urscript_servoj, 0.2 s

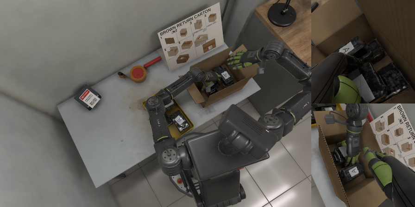R joints 56 72 -33 121 93 -96 1, 365 -307 329, -20 -20 -96, 69 66 -29, 28, tips 55 104 74, 27 141 100, 5 153 102, -17 145 97, -40 123 85. L joints 63 1 -88 70 82 -49 -16, 416 -169 86, -14 -1 -99, -15 99 1, 96, tips 16 10 124, 21 -105 124, 4 -102 126, -13 -100 122, -27 -101 104. Torso joints 457. Base. Camera -7 233 1482, 29 -3 -96, -30 -95 -6
servoj([0.9758, 1.2500, -0.5710, 2.1165, 1.6187, -1.6717, 0.0193]) # right
rq_move(180) # right
set_thumb([0.055, 0.104, 0.074]) # right
set_index([0.027, 0.141, 0.100]) # right
set_middle([0.005, 0.153, 0.102]) # right
set_ring([-0.017, 0.145, 0.097]) # right
set_little([-0.040, 0.123, 0.085]) # right
servoj([1.1079, 0.0236, -1.5273, 1.2264, 1.4290, -0.8549, -0.2828]) # left
rq_move(0) # left
set_thumb([0.016, 0.010, 0.124]) # left
set_index([0.021, -0.105, 0.124]) # left
set_middle([0.004, -0.102, 0.126]) # left
set_ring([-0.013, -0.100, 0.122]) # left
set_little([-0.027, -0.101, 0.104]) # left
set_torso([0.457])
set_base([0.000, 0.000, 0.0000])

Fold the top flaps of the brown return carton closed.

rq_move(179) # right
set_index([0.027, 0.144, 0.096]) # right
set_ring([-0.018, 0.145, 0.097]) # right
servoj([1.1118, 0.0248, -1.5262, 1.2317, 1.4286, -0.8585, -0.2774]) # left
set_thumb([0.015, 0.009, 0.124]) # left
set_index([0.021, -0.103, 0.125]) # left
set_middle([0.004, -0.102, 0.125]) # left
set_ring([-0.013, -0.102, 0.122]) # left
set_little([-0.028, -0.102, 0.104]) # left
set_base([0.000, 0.000, 0.0004])
